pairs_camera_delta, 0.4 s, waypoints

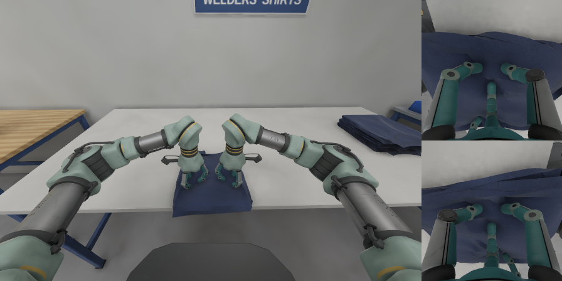R 80 155 575, 0 81 59, -57 48 -67, 40, tips 0 -28 146, 24 14 147, -24 14 147. L -74 161 575, 0 81 59, -58 -48 66, 40, tips 0 28 147, 24 -14 147, -24 -14 147. Base. Head 0 36. Camera 496, 0 -81 -59

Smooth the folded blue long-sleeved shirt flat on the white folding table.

R: position x=+0 y=+3 z=-2 grip=+1 thumb thumb_x=+0 thumb_y=+0 thumb_z=+0 index index_x=+0 index_y=+1 index_z=+0 middle middle_x=-1 middle_y=+0 middle_z=-1 | L: position x=+0 y=+4 z=-2 grip=+1 thumb thumb_x=+0 thumb_y=+1 thumb_z=-1 index index_x=+0 index_y=+0 index_z=+0 middle middle_x=+0 middle_y=+0 middle_z=-1 | base forward=+0 left=+0 turn_left=+0.0 | head pan=+0.1 tilt=+0.0
